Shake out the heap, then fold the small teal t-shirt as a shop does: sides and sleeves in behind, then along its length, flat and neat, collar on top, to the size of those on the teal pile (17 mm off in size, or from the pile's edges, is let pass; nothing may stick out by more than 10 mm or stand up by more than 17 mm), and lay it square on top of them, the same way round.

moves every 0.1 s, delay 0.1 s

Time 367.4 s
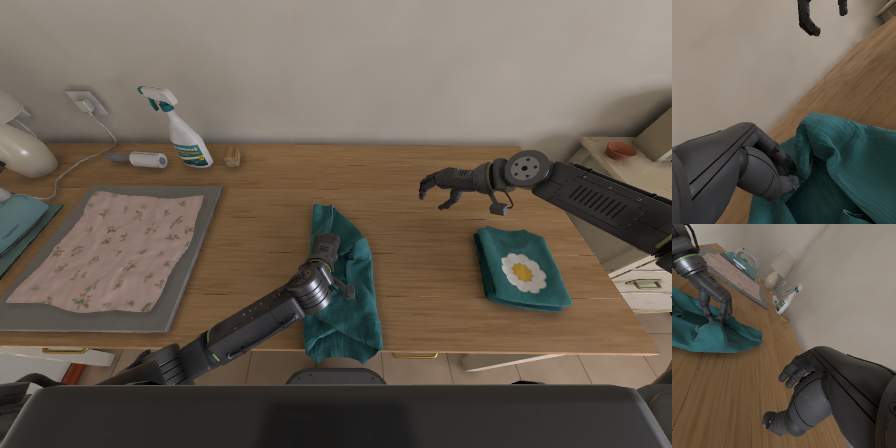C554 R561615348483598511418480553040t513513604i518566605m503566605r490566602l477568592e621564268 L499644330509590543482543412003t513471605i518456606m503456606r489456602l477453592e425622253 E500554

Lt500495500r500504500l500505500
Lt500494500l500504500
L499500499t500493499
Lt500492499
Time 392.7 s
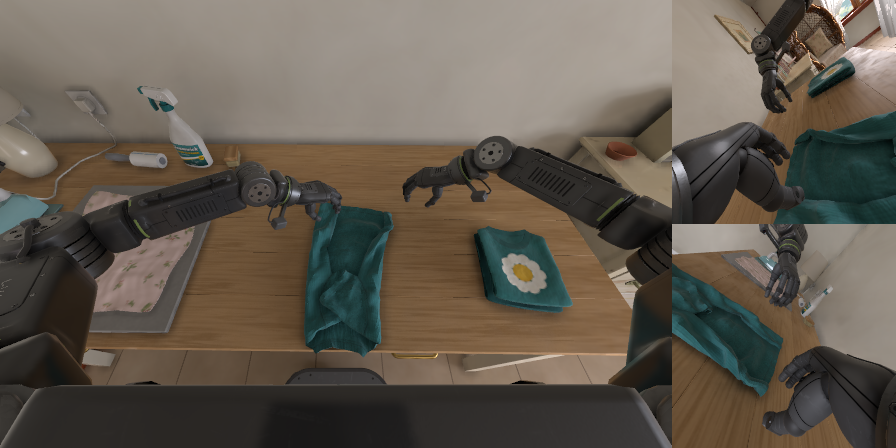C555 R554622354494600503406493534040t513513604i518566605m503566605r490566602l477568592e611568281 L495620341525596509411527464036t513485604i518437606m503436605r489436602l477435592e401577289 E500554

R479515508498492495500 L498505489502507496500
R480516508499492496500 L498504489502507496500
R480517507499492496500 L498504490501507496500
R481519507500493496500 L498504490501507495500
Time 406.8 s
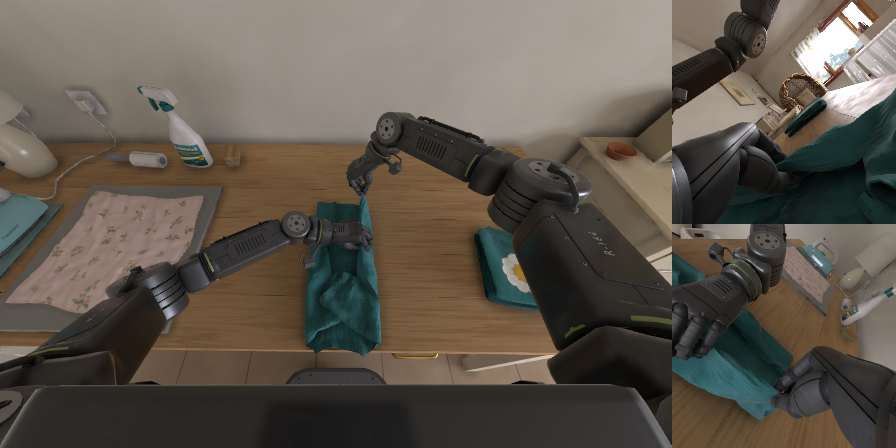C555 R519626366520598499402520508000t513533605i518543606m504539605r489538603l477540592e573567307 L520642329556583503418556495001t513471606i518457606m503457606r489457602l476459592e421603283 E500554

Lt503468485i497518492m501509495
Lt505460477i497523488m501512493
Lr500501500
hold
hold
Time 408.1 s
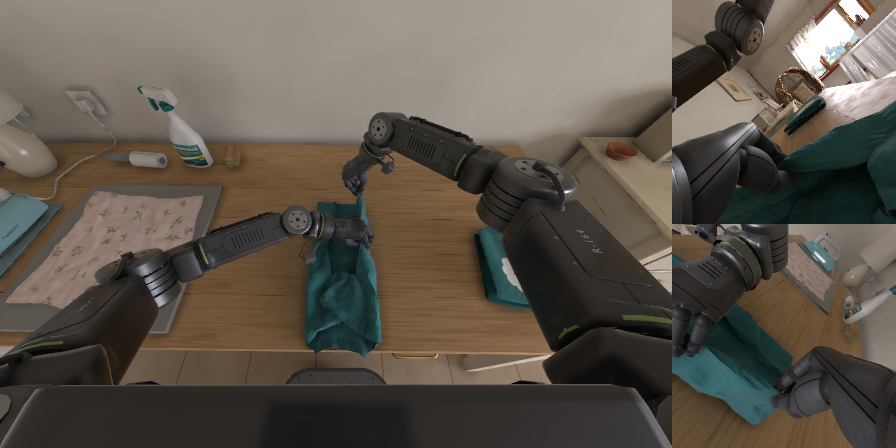C555 R516627367522598498403522507000t513533605i518543606m504539605r489538603l477540592e569567307 L520638329551586504414551494000t513469605i518458606m504457606r490462602l477460592e418598287 E500554

R490504501500500497500 L497488500499500507500e496477515
R490505502500500496500 L496489500499500508500
R490505502500500496500 L495491499500500508500
R490506501500500495500 L494493499500500508500
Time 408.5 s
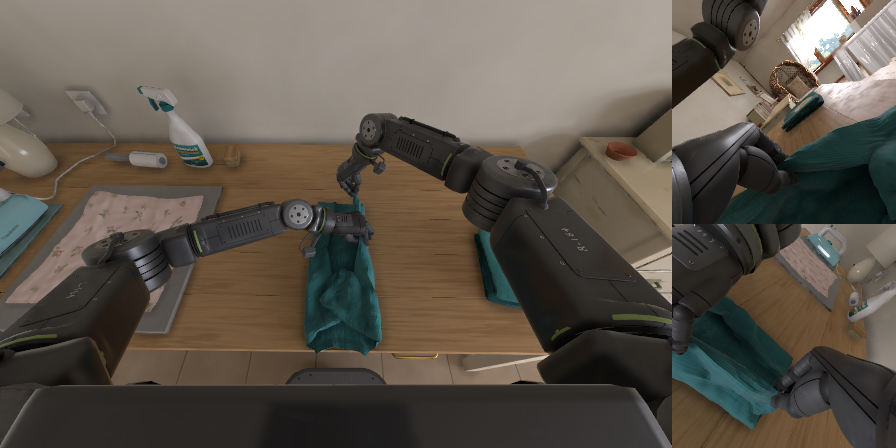C555 R513629368526596498404527507000t513533605i518543606m504539605r489538603l477540592e563567308 L519634329542591503410543494000t513469605i518458606m504457606r490462602l477460592e417590292 E500554

R491506501500500495500 L493495499500500506500
R491506501500499495500 L493497500
R492507501500500496500 L491499500500500499500
R492507501500500496500 L490500500500500496500
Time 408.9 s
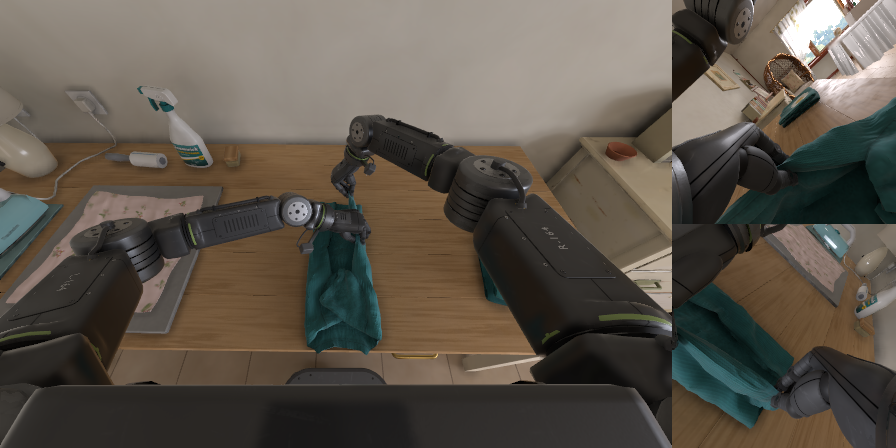C555 R510632369532595497405532507000t513533605i518543606m504539605r489538603l477540592e556568309 L516633330537593503407537494000t513469605i518458606m504457606r490462602l477460592e415586294 E500554

R493506500500500496500 L488501499500500494500
R493505500 L486502499500500494500
R494505500500500497500 L486502499501500494500
R496506500500500497500 L487502500501500494500
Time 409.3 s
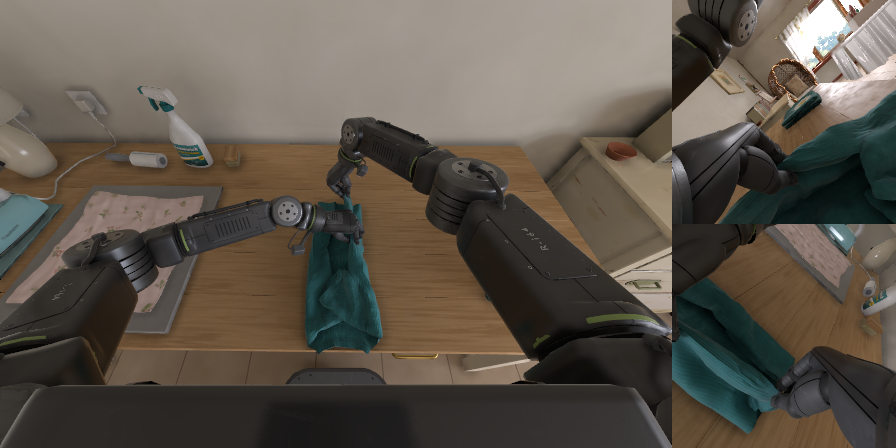C555 R508634370535594497407535507000t513533605i518543606m504539605r489538603l477540592e549568309 L513633330542591503409542494000t513469605i518458606m504457606r490462602l477460592e412589290 E500554

R497505499500500497500 L489502500501500495500
R498504498 L491503499500500496500
L494502499
R500500498500500499500
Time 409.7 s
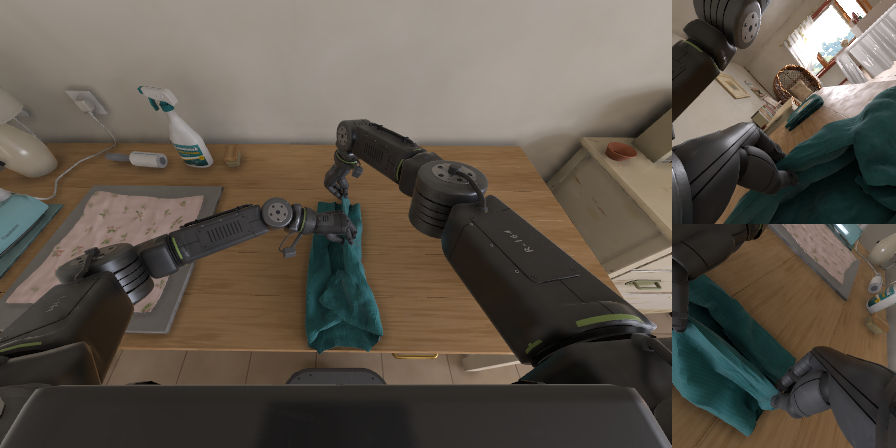C555 R506636371538592497408538507000t513533605i518543606m504539605r489538603l477540592e542569308 L509634330547588504412548494000t513469605i518458606m504457606r490462602l477460592e410592286 E500554

hold
hold
R501499497
hold
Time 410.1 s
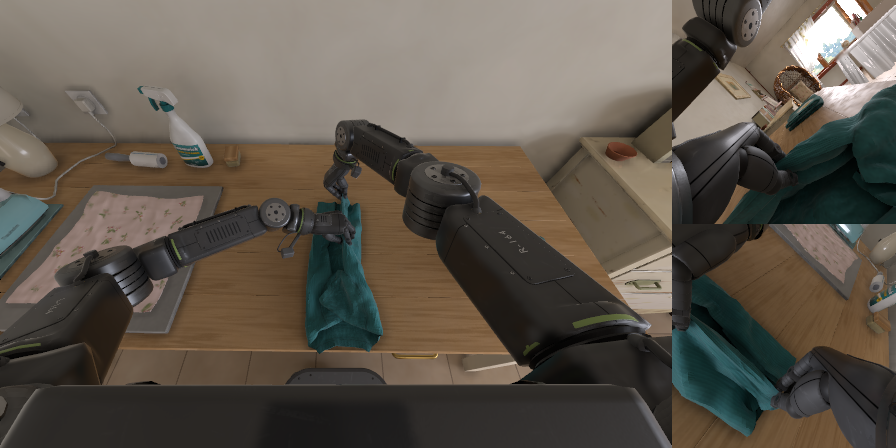C555 R506636371539592496408539507000t513533605i518543606m504539605r489538603l477540592e539569307 L508634330548588503412548494000t513469605i518458606m504457606r490462602l477460592e410593285 E500554

hold
hold
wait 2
R502499496
hold
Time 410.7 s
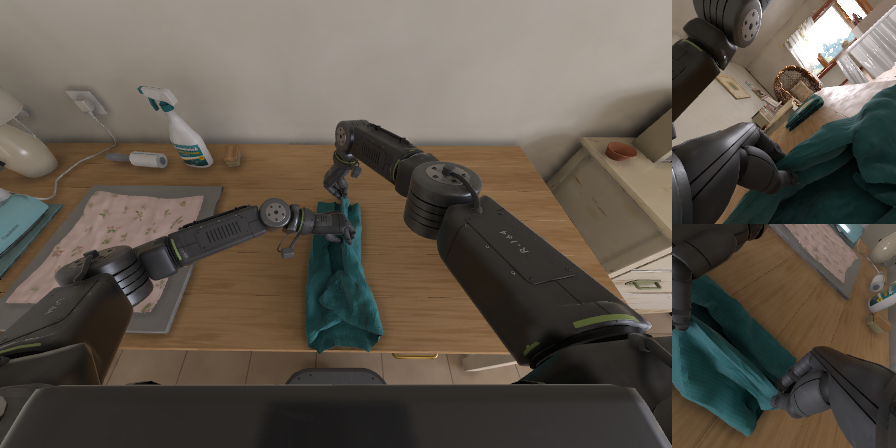C555 R506636371539592497408539507000t513533605i518543606m504539605r489538603l477540592e540569307 L508634330548588503412548494000t513469605i518458606m504457606r490462602l477460592e410593285 E500554

hold
hold
hold
R502499497 L503500499500500501500
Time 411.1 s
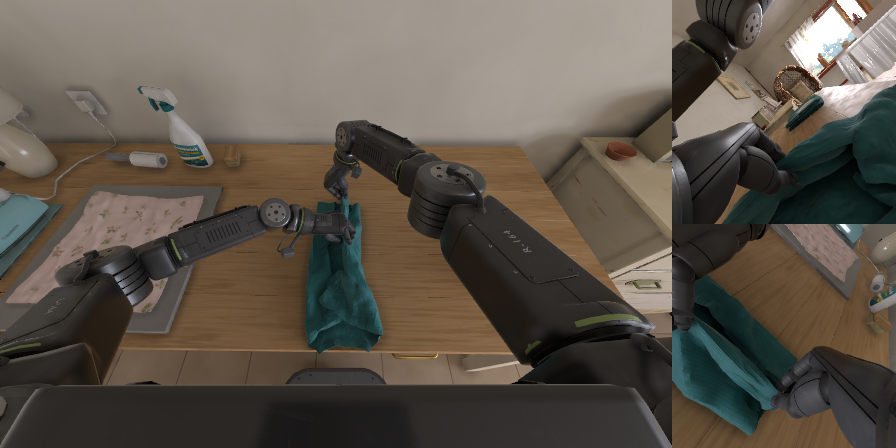C555 R506636370539592497408539507000t513533605i518543606m504539605r489538603l477540592e541569308 L508634330548588503412548494000t513469605i518458606m504457606r490462602l477460592e409593285 E500554

R504499497501500501500 L506501499500500502500
R505499497501500502500 L509502499500500503500
R506500497501500503500 L511503499500500503500
R506500498500500503500 L511503499
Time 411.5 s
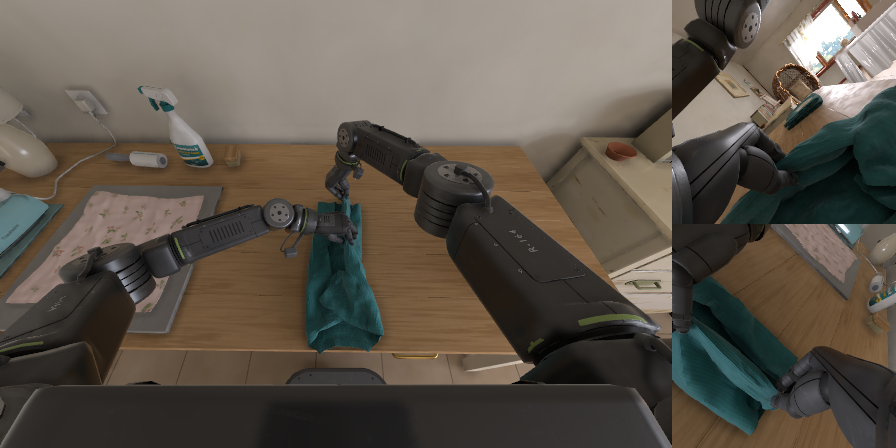C555 R507636370538592497408538507000t513533605i518543606m504539605r489538603l477540592e544569308 L510635330546589503411546494000t513469605i518458606m504457606r490462602l477460592e411592286 E500554

R506501498500500503500 L509505499500500500500
R505502498500500503500 L507507499501500498500
R505503498 L506508499501500495500
R506505498 L505508498501500494500
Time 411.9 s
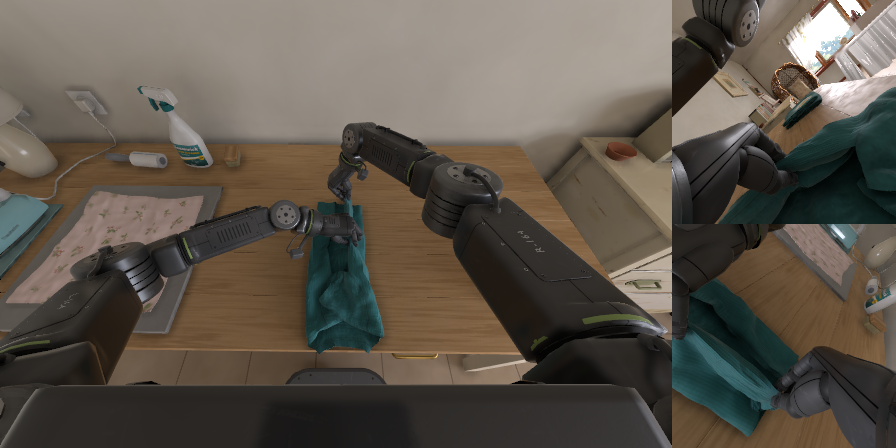C555 R508637370535594497407535507000t513533605i518543606m504539605r489538603l477540592e548570308 L513637330546589503412546494000t513469605i518458606m504457606r490462602l477460592e413593287 E500554

R506507499 L504509499500500494500e507515492
R505508499 L503509499500500494500e506514492
R503509499 L502509499501500494500
R502509499 L501508498501500494500
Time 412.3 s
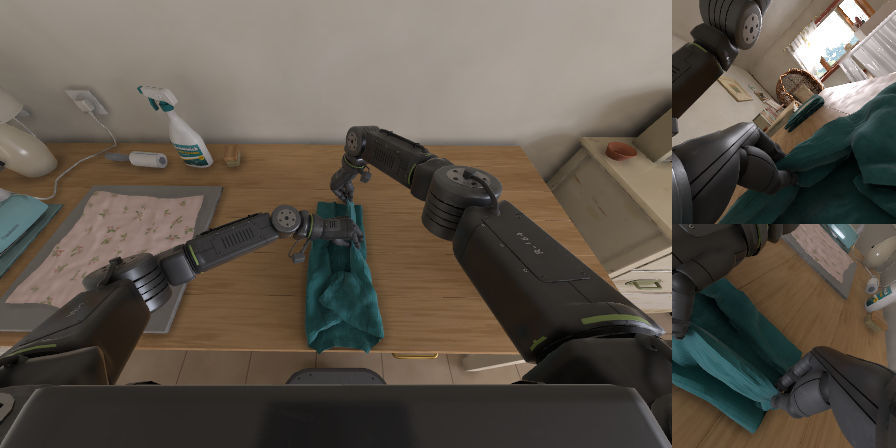C555 R510639370534594497406534507000t513533605i518543606m504539605r489538603l477540592e548571308 L514639330552586504415552494000t513469605i518458606m504457606r490462602l477460592e415598285 E500554

R501508499 L501507499501499495500
R501507498 L501506499500499495500
R501506498 L501506499500500496500
R501505498 L500505499500500496500
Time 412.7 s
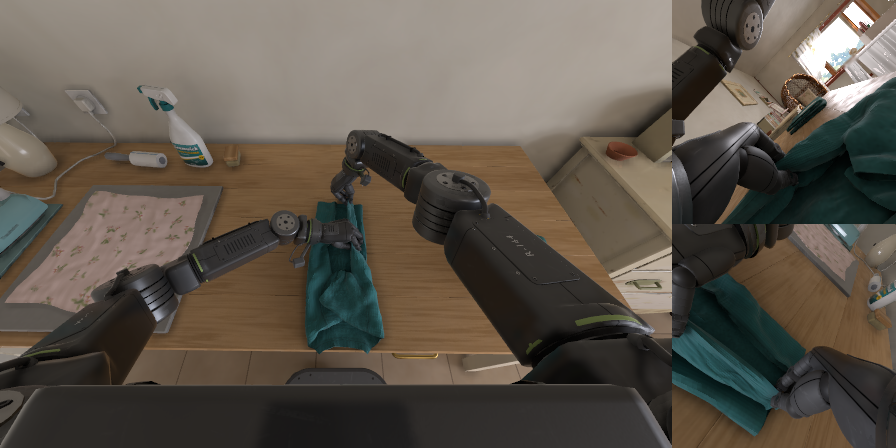C555 R510643371534594497406534507000t513533605i518543606m504539605r489538603l477540592e544573307 L515642330558582504419558494000t513469605i518458606m504457606r490462602l477460592e417602281 E500554

R501504498 L501504499501500497500
L500502499
R501501497
hold
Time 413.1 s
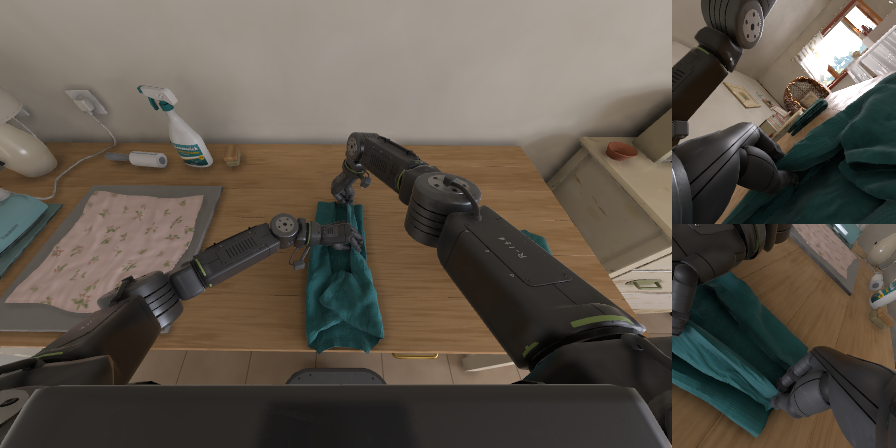C555 R510644371534594497406534507000t513533605i518543606m504539605r489538603l477540592e541573306 L515643330560580505420560495000t513469605i518458606m504457606r490462602l477460592e418605279 E500554

L501499499500500500500
hold
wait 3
R501497497501501501500 L500498499500500499500
R500495497 L499496499
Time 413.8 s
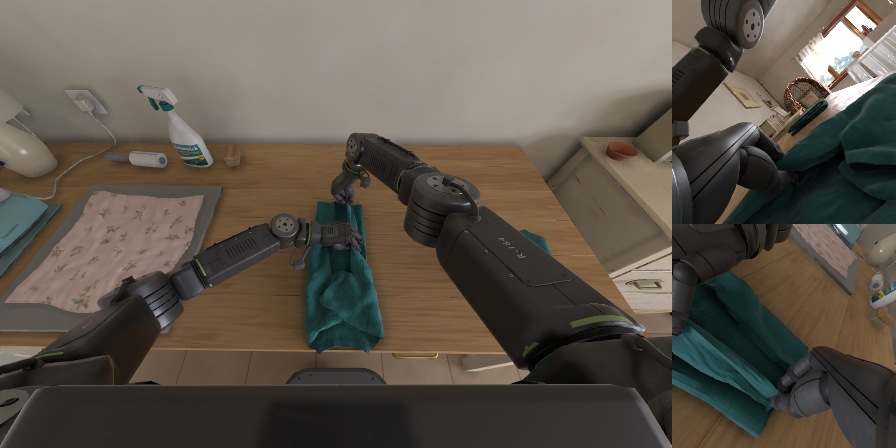C555 R510644371534594497406534507000t513533605i518543606m504539605r489538603l477540592e541573306 L515643330560580505421560495000t513469605i518457606m504457606r490462602l477460592e418605279 E500554

R500494497501502502500 L499495499500500498500
R500493497500502502500 L499494499
R500493497500503502500 L498494499500500498500
R498493497500504502500 L497495499500500498500
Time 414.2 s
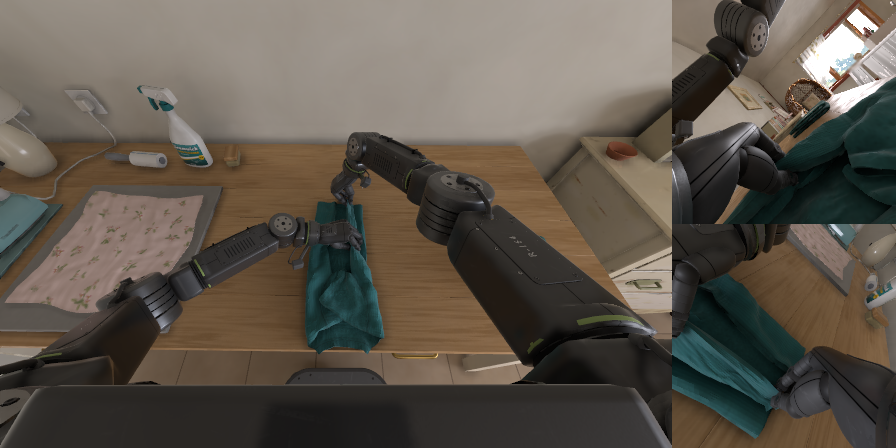C555 R510643371532595497406533509000t513533605i518543606m504539605r489538603l477540592e546573307 L514642330562578505422562495000t513469605i518457606m504457606r490462602l477460592e418605279 E500554

R497494497500504502500 L496496499500500497500
R496496497500504503500 L496497499
R495497497501504503500e504497502 L495498499500500497500
R495499497501504503500 L495499499500500497500
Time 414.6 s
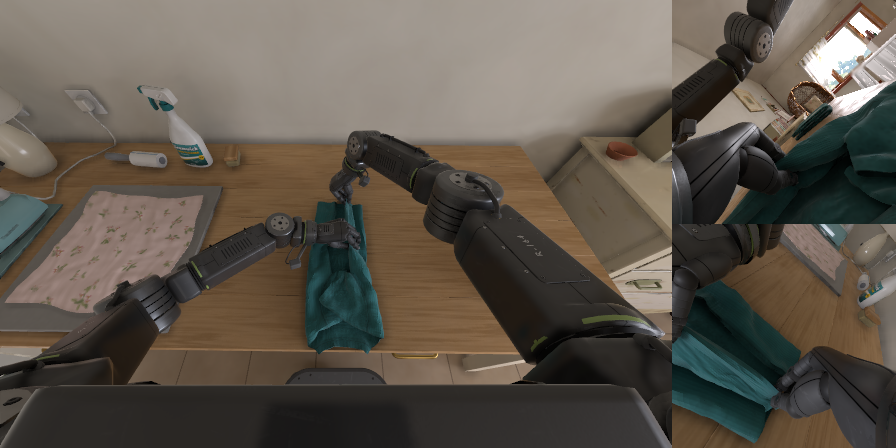C555 R508641370530595496406530513000t513533605i518543606m504539605r489538603l477540592e549573307 L513641330564577504423564495000t513469605i518457606m504457606r490462602l477460592e417606278 E500554

R495500498501504502500 L494500499500500497500
R493501497500504502500 L494501499
R491502498500504502500 L494502499500500498500
R491503498 L494502499500500498500
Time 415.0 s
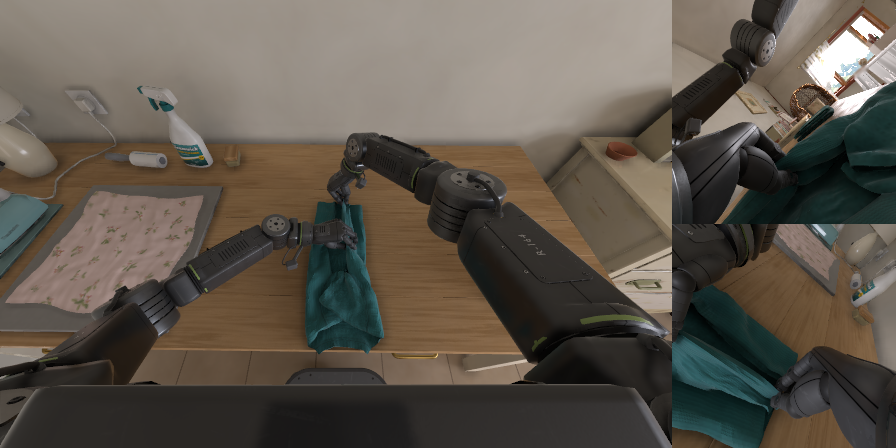C555 R507642370528596495406528517000t513533605i518543606m504539605r489538603l477540592e550573308 L511641330566575504425566495000t513469605i518457606m504457606r490462602l477460592e417607276 E500554

R492504498501503501500 L495503499
R494503498 L496503499500500498500
R496502498501502501500
L499500499
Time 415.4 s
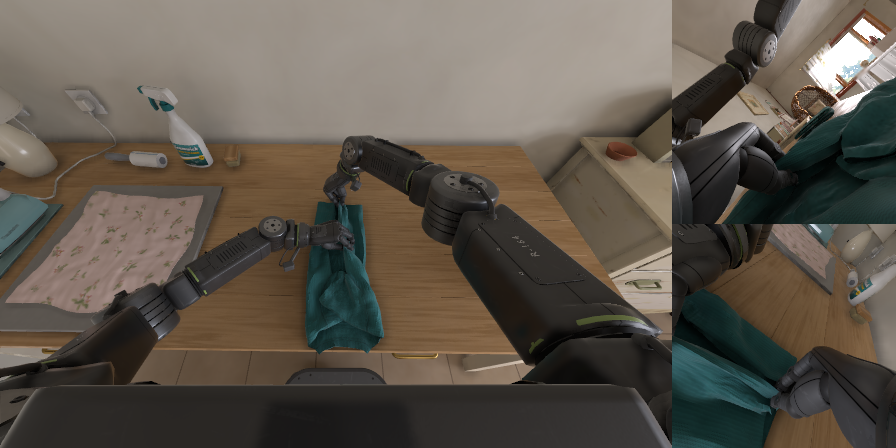C555 R503643370526596495406527521000t513533605i518543606m504539605r489538603l477540592e548573307 L509642330568573504427568495000t513469605i518457606m504457606r490462602l477460592e417608275 E500554

hold
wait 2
R499500497500501500500 L500500499
R497500498499502500500 L499501499
R495501498 L499502499501501501500
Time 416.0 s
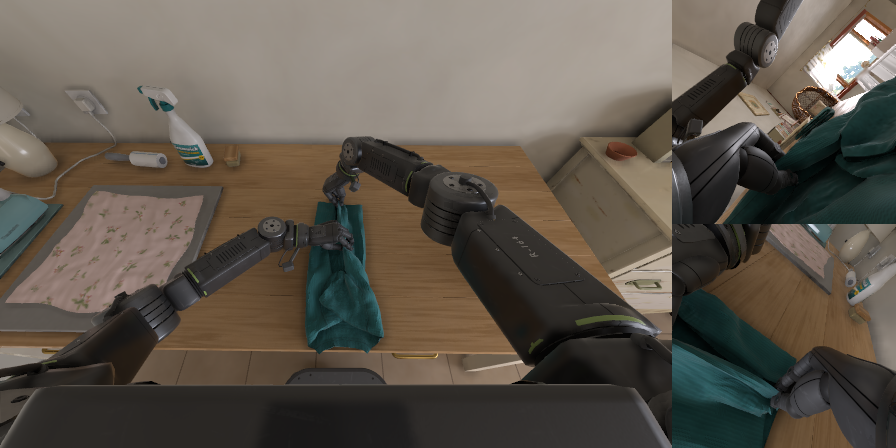C555 R503644370525597495406526522000t513533605i518543606m504539605r489538603l477540592e548574307 L509642330568573504427569495000t513469605i518457606m504457606r490462602l477460592e417608274 E500554

R493502498499503499500 L498503499
R493502498500503499500 L498503499
R494502498500503499500
L499501499
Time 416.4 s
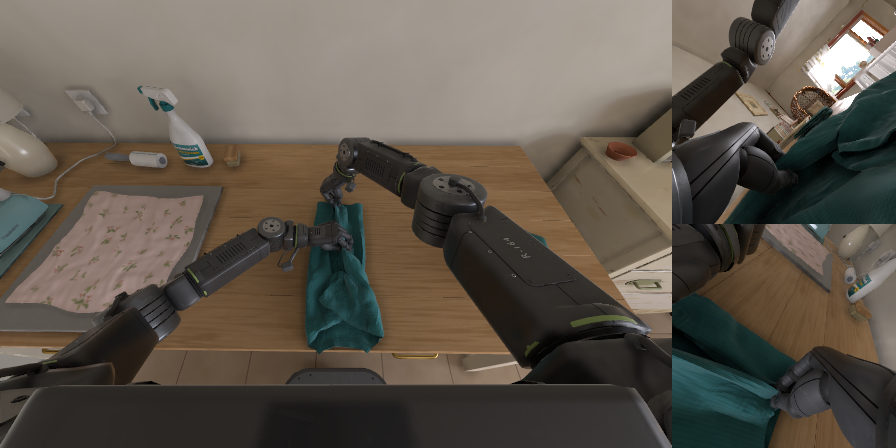C555 R501645370526596493407527525000t513533605i518543606m504539605r489538603l477540592e544574307 L508643330568573504427568496000t513469605i518457606m504457606r490462602l477460592e417608274 E500554

hold
hold
hold
R500498498t505535479i497478489 L500499499t505463478m500512493
R499498498t503526486i498486493m500497497r499505500l499504501 L500497499t503472486i498514493m500506496r499496500l499496500
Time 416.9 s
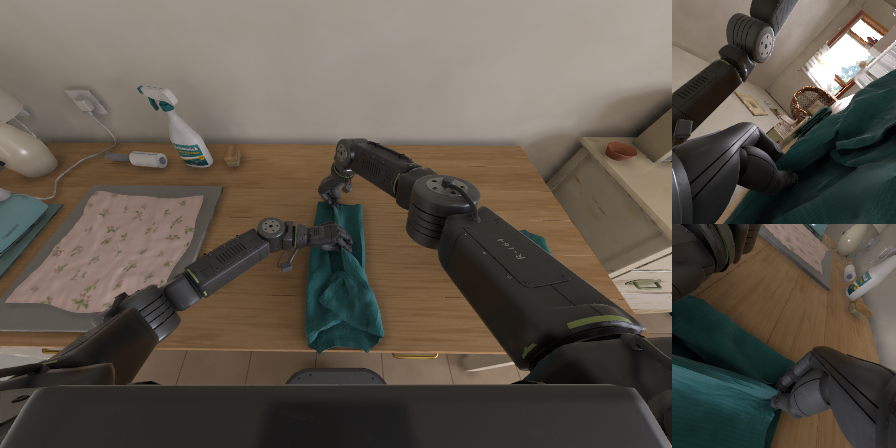C555 R500645370526596492407527526000t513533605i518543606m504539605r489538603l477540592e541574306 L508644330568573504427568496000t513469605i518457606m504457606r490462602l477460592e417608274 E500554

R498497498t501506496i499501499m500509500r499511501l499511501 L499495499t501492496i499497500m499495499r500491500l499489501
R497497499t500491499i499512500m500512500r500516500l499517501 L498494499t500508500i499493499m499490499r500484500l500483500
Rt500487501i499512499m500516501r501511500l500515500 L498494499t500512500i500487500m499488499r500489500l500488500
R498497499t499486501i500512499m500513500r501507499l501508499 L499495499t500514501i500487499r500492500l501495499
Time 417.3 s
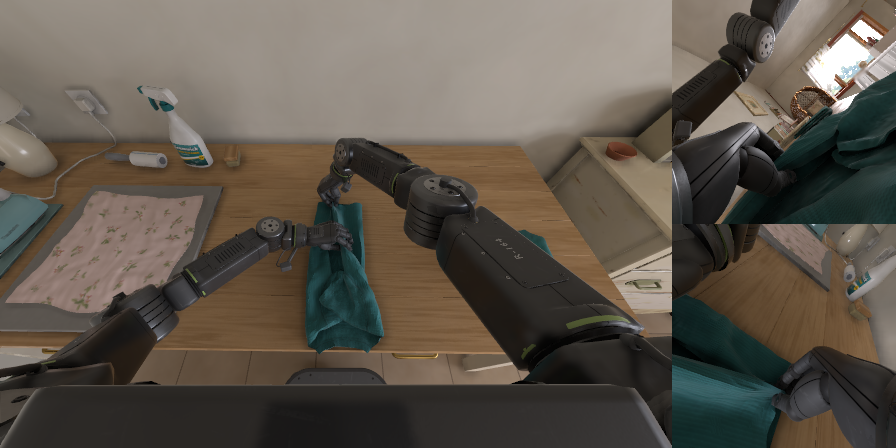C555 R499645370526596492407527526000t513534603i518546606m503544604r489546603l475547593e540574306 L508643330568573504427568496000t512466604i517454606m504453606r489455602l476453593e416608274 E500554

R499498498t499494501i500505500m500506500r500505499l502503499 Lt500506500i500493500m500496500r500495500l501496499
Ri500501500m500501500l501501499 L500498499t500501500i500499500
Rr500502500 Ll500497500
hold
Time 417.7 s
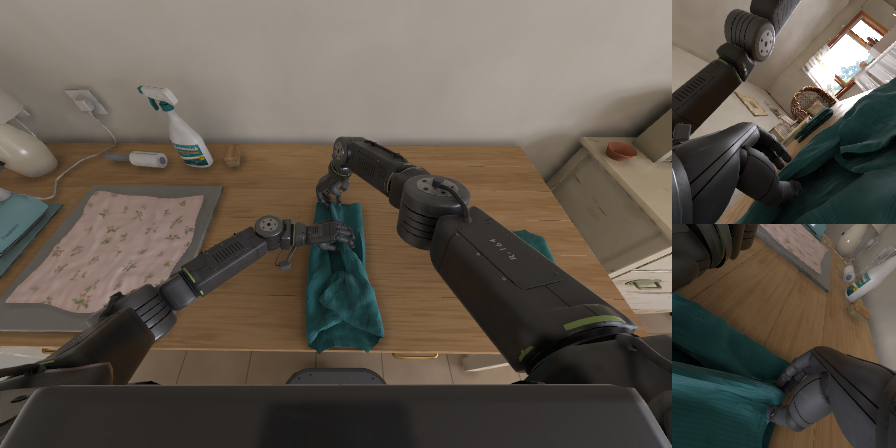C555 R498644371526596492407527526024t512521604i517558605m503558605r489556602l477558592e537574306 L507642330568573504427568496023t512479604i517442605m503443605r489444602l477443592e416608274 E500554

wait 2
R501498501501501502500t500495500i500504500m500505500r500505500l500505500 L496497499t500504500i500496500m500496500r500495500l500496500
R501497503501502504500t500491500i500508500m500509500r500509500l500509500 L491495499t500509500i500491500m500491500r500491500l500492500e492495501
R501496505502502505500e485498497 L486492499l500492500
R501494505502502506500e489498498 L483490499
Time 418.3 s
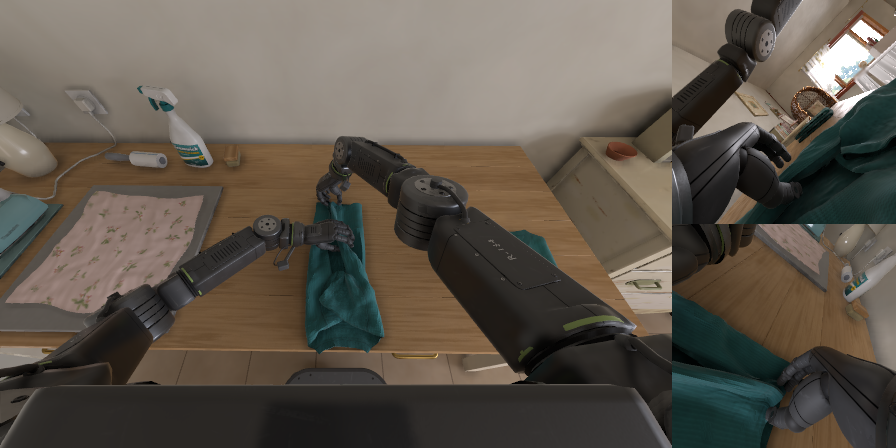C555 R498644372524597493407525527031t512517605i517561605m503562605r489562602l477563592e536574305 L506641330568573504427568496030t512482605i517439606m503439605r489438602l477437592e414607274 E500554

R502492506503503506500i500502500 L482489499500499501500
R502491506502503507500 L483488499499497503500
R503489506503505506500e528501507 L484486500499496505500
R504486502503506506500e548503508 L484485501499495507500
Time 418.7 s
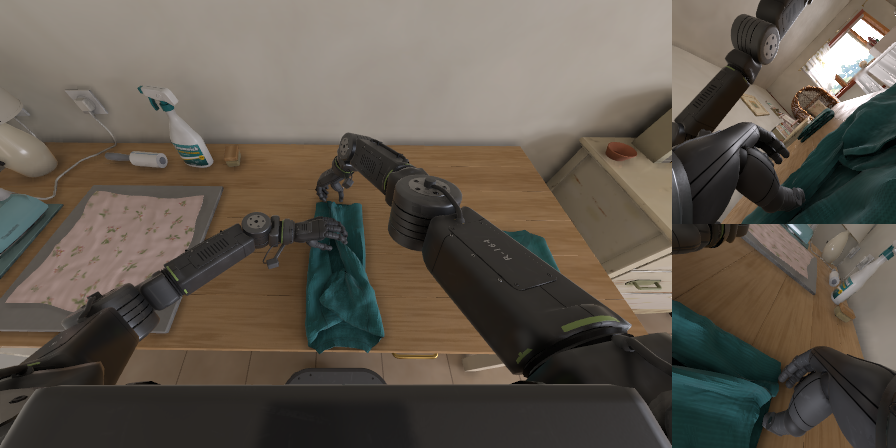C555 R498643375518598494406518530040t512513605i517565605m503566605r489566602l477567592e534573305 L500638330567574505426567495040t512487604i517434605m503434605r489434602l477432592e409604273 E500554

R507480498503507506500e562501508 L484484502499494508500
R510475496503508507500e559497505 L484483503499493509500
R513472495503509507500e553493503 L483483503499493509500
R514473495502510507500 L481483503498492509500
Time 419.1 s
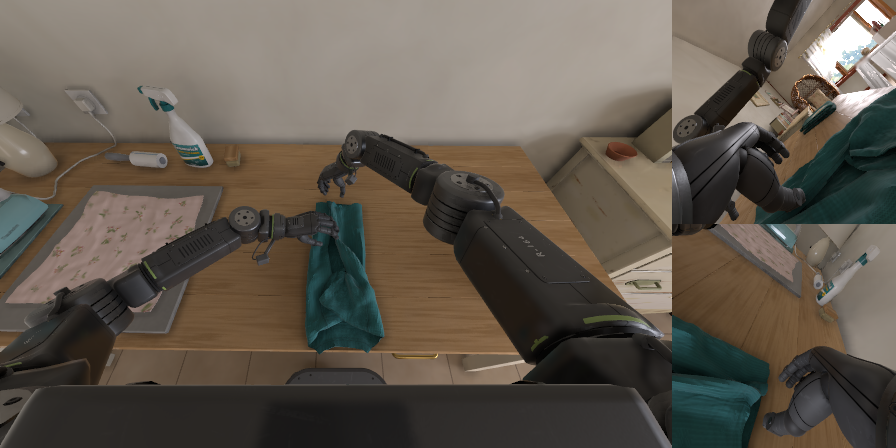C555 R499637376511599496408511538040t512513605i517566605m503566605r489566602l477567592e552573307 L494633331560580508421560489040t512487604i517434605m503434605r489434602l477432592e402598273 E500554

R516476494502509506500 L480484504498492509500
R517480494502509505500 L479485505497491508500
R520482493502508504500 L478486505497490507500
R522484493502508503500 L477487505497489507500
